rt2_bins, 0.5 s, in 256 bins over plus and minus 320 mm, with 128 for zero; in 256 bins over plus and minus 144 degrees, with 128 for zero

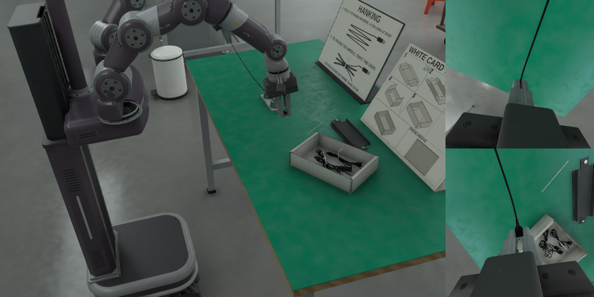R 567 -240 130, 15 -2 -99, 98 -10 15, 14. L 566 455 131, 24 12 -96, -96 -9 -25, 2. Base. Camera 120 -1386 838, 17 81 -56, 97 -25 -7

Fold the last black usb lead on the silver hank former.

0 128 128 128 128 128 128 255 128 129 128 128 128 128 254 128 128 128
